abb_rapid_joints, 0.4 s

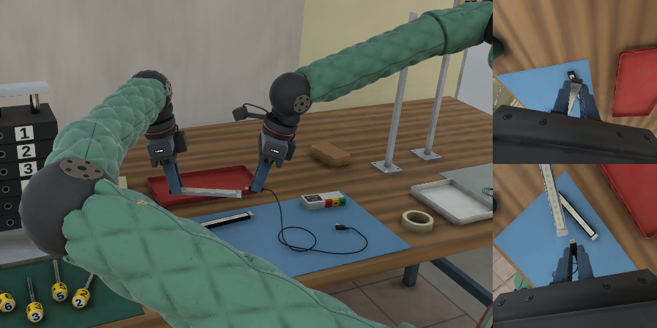R joints -37 125 39 126 103 -58 28, 657 -280 109, 23 13 -96, 50 -87 0, 10. L joints 104 9 -99 76 120 -85 95, 796 -183 102, -22 -13 -97, 50 -87 0, 17. Torso joints 461. Camera 131 731 693, 44 -79 -43, -86 -50 6
T_ROB_R: MoveAbsJ [-36.7,125.0,39.5,125.6,103.4,-58.4,27.6], vmax, fine, tool0;
T_ROB_R: g_MoveTo 9.8;
T_ROB_L: MoveAbsJ [103.9,8.7,-99.2,76.2,119.5,-84.7,94.9], vmax, fine, tool0;
T_ROB_L: g_MoveTo 16.8;
Set_torso [461.1];

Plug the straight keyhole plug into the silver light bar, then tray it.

T_ROB_R: MoveAbsJ [-38.0,126.2,40.1,126.1,102.6,-57.4,29.5], vmax, fine, tool0;
T_ROB_R: g_MoveTo 0.1;
T_ROB_L: g_MoveTo 0.0;
